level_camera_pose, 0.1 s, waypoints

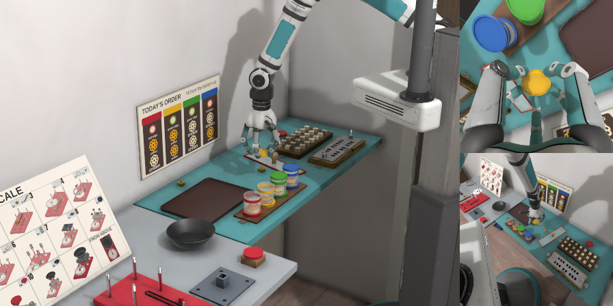R 97 857 2012, 0 100 1, -80 0 60, 50, tips 0 -35 146, 32 -10 146, 19 25 147, -19 26 146, -32 -10 146. Base. Camera 971, 0 40 92, 100 1 0
R524714753500600501420500560050t500500500i500500500m500500500r500500500l500500500 B500500500

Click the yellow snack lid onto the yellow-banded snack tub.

R525714728500600500423500563035t500503500i496501498m496494498r503495499l505501499
